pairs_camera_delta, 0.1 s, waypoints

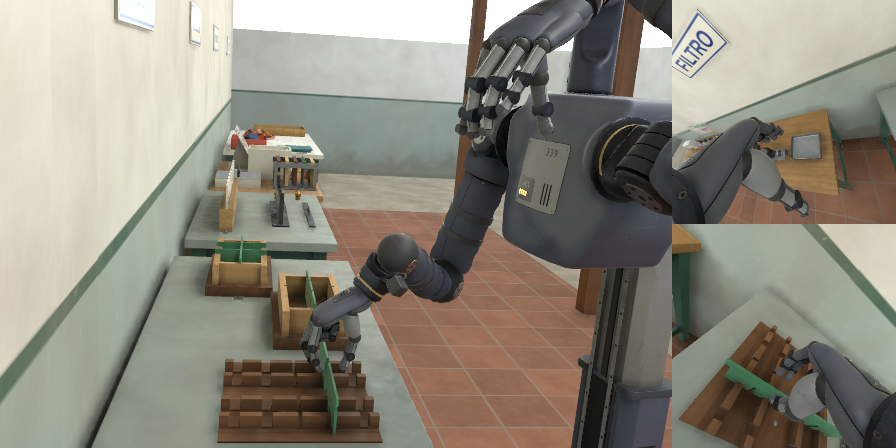R -8 240 1218, -7 97 22, -99 -4 -12, 27, tips 15 26 125, 24 68 126, 6 68 125, -10 40 66, -21 39 60. L 181 -104 735, -6 97 22, 83 -7 55, 96, tips 15 12 123, 21 -106 124, 4 -106 125, -13 -107 122, -28 -104 102. Camera 1436, 6 -97 -21

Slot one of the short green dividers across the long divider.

R: position x=-1 y=+20 z=+4 rotation rx=-0.1 ry=+0.2 rz=+0.3 grip=-14 thumb thumb_x=+0 thumb_y=+7 thumb_z=+0 index index_x=+0 index_y=-8 index_z=+0 middle middle_x=+0 middle_y=-8 middle_z=+0 ring ring_x=+0 ring_y=+0 ring_z=+0 little little_x=+0 little_y=+0 little_z=+0 | L: position x=-1 y=+0 z=+1 rotation rx=-0.2 ry=+0.7 rz=+0.0
